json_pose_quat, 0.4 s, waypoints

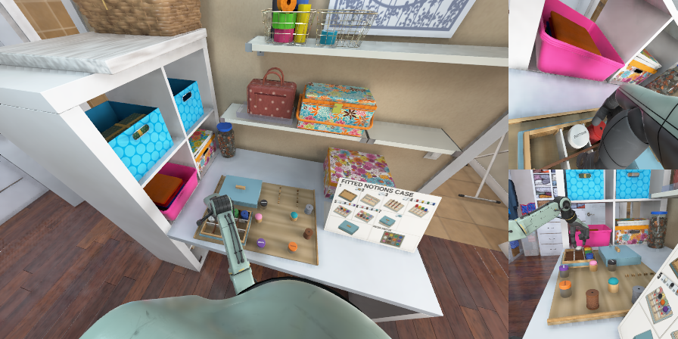R 362 459 89, 0 0 -100, 43 90 0, 34, tips 20 20 149, 20 94 150, 8 53 89, -13 48 79. Base. Head 33 46. Camera 97 44 878, 59 37 -72, 54 -84 0
{"arm": {"position": [0.362, 0.459, 0.089], "rotation": [0.000, -0.220, -0.975, -0.002], "gripper": 0.034, "thumb": [0.020, 0.020, 0.149], "index": [0.020, 0.094, 0.150], "middle": [0.008, 0.053, 0.089], "ring": [-0.013, 0.048, 0.079]}, "base": [0.000, 0.000, 0.000], "head": [0.568, 0.801]}

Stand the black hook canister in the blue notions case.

{"arm": {"position": [0.474, 0.369, 0.100], "rotation": [0.000, -0.313, -0.950, -0.002], "index": [0.020, 0.093, 0.150], "middle": [0.008, 0.052, 0.089], "ring": [-0.013, 0.048, 0.080]}}
